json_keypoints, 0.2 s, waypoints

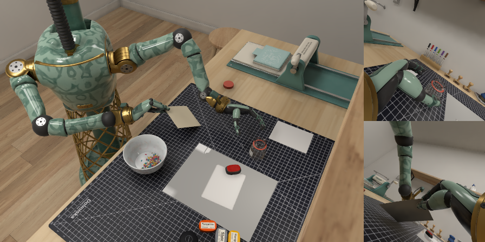R 284 306 847, 4 90 -43, 15 42 90, 0, tips 13 35 105, 15 45 106, 5 38 53. L 421 570 837, 96 10 -28, 10 -99 -1, 75, tips 12 4 104, 17 -83 105, 3 -83 105. Camera 994 231 1549, -67 12 -73, 20 98 -1
{"right": {"points": [279.3, 197.8, 898.0, 283.0, 302.0, 837.8, 286.0, 310.3, 855.7], "thumb": [12.7, 35.5, 105.4], "index": [14.8, 44.9, 106.1], "middle": [5.4, 37.5, 53.4]}, "left": {"points": [306.5, 557.6, 870.0, 425.9, 522.5, 836.1, 416.4, 616.7, 837.0], "thumb": [12.3, 4.2, 104.2], "index": [17.5, -83.3, 105.4], "middle": [3.5, -82.9, 105.1]}}

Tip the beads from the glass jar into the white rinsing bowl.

{"right": {"points": [279.5, 196.4, 876.1, 283.5, 301.1, 816.8, 286.3, 309.4, 835.1], "thumb": [13.4, 44.8, 102.2], "index": [15.8, 34.4, 103.0]}, "left": {"points": [277.2, 542.9, 909.4, 396.7, 507.9, 875.6, 386.9, 602.3, 876.4], "thumb": [12.3, 4.2, 104.1], "index": [17.5, -83.1, 105.4], "middle": [3.6, -83.1, 105.9]}}
